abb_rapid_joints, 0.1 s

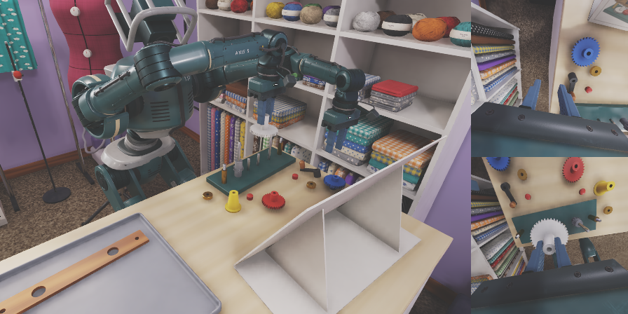R joints 121 -2 -95 70 122 -95 -101, 422 80 180, 0 0 -100, -11 -99 0, 21. L joints 110 29 -109 59 110 -91 10, 590 233 88, 0 -1 -100, -31 -95 1, 35. Torso joints 279. Base. Camera 843 -606 520, -52 69 -51, 78 62 4
T_ROB_R: MoveAbsJ [121.2,-1.9,-95.3,70.5,121.7,-94.9,-101.4], vmax, fine, tool0;
T_ROB_R: g_MoveTo 20.9;
T_ROB_L: MoveAbsJ [109.7,28.5,-108.8,59.4,110.1,-90.9,10.4], vmax, fine, tool0;
T_ROB_L: g_MoveTo 34.8;
Set_torso [278.9];
Set_base [0.0,0.0,0.0];

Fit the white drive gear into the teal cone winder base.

T_ROB_R: MoveAbsJ [120.1,-9.6,-95.9,63.0,121.0,-93.8,-102.4], vmax, fine, tool0;
T_ROB_R: g_MoveTo 0.0;
